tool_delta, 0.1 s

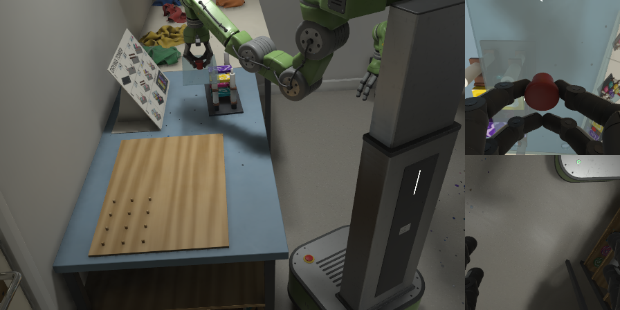R 557 864 1615, 0 100 0, -88 0 -47, 126, tips 18 -74 147, 18 74 147, -18 74 147, -18 -74 147. L -155 658 1518, -1 99 13, -99 0 -11, 19, tips 19 17 146, 18 -18 147, -18 -6 143, -18 7 143. Base. Camera 887, -3 58 81, 100 5 0

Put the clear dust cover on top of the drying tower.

R500500500500500500500 L467449494501500499485t500487495i500520491m500507497r500494497 B500500500
